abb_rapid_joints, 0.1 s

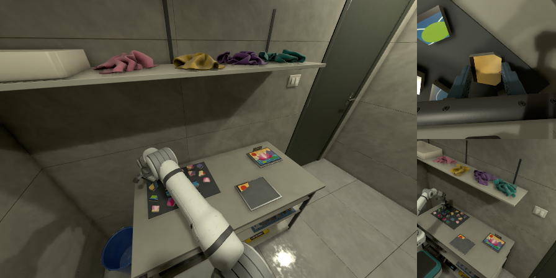R joints -19 68 62 0 50 66, 716 227 28, 0 0 -100, 73 68 0, 45. Torso joints 484. Base. Camera 5 115 824, 76 -32 -56, -39 -92 0
MoveAbsJ [-19.1,68.0,61.9,0.1,50.0,66.3], vmax, fine, tool0;
g_MoveTo 44.8;
Set_torso [484.0];
Set_base [0.0,0.0,0.0];

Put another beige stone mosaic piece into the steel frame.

MoveAbsJ [-19.1,67.0,62.6,0.0,50.2,66.2], vmax, fine, tool0;
g_MoveTo 38.9;
Set_base [0.1,0.0,0.0];
